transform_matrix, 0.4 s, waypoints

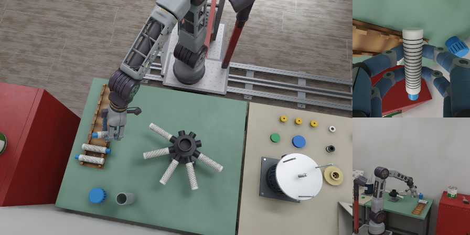R 779 -242 880, 47 -28 -84, 80 52 28, 17, tips 19 -14 145, 18 19 146, -18 19 146, -18 -14 144. Base. Camera 963 48 1804, -30 -5 -95, -17 98 0
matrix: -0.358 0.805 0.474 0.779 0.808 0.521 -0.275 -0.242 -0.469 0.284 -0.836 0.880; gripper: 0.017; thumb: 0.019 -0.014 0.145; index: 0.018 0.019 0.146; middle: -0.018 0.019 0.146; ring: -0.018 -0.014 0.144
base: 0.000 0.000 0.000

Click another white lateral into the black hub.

matrix: -0.773 0.336 0.537 0.747 0.106 0.904 -0.413 -0.135 -0.625 -0.263 -0.735 0.915; gripper: 0.002; thumb: 0.018 0.017 0.124; index: 0.018 -0.030 0.112; middle: -0.018 -0.030 0.112; ring: -0.018 0.029 0.113
